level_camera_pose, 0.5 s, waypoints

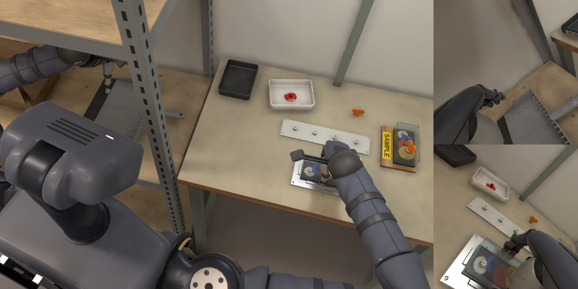R 281 944 513, 0 100 0, 28 0 96, 55, tips 15 8 124, 24 78 125, 7 78 125, -10 43 56, -22 42 51. L -289 882 784, 0 100 0, -28 0 -96, 96, tips 15 12 123, 21 -106 124, 4 -106 125, -12 -107 122, -28 -104 102. Camera 982, 0 85 53, 100 0 0
R570736378500600500528500596055t500500500i500500500m500500500r500500500l500500500 L428721446500600500472500404096t500500500i500500500m500500500r500500500l500500500

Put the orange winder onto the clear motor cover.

R570728378500600500528500596067t500498500i500510500m500509500r500497508l500498504
